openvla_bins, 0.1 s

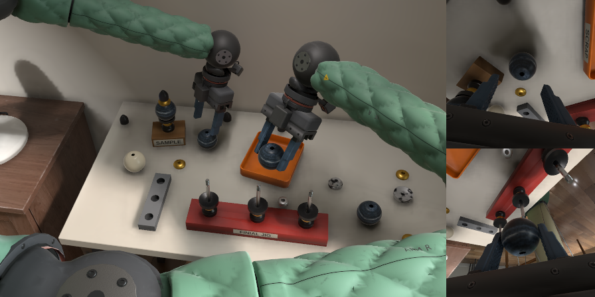R 99 16 976, -37 84 40, 64 54 -54, 55. L -44 -69 1226, -19 78 59, 57 58 -58, 70. Base. Camera 913, -2 -70 -71

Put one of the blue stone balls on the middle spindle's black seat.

129 130 130 128 128 128 104 128 128 128 128 128 128 162 128 128 128
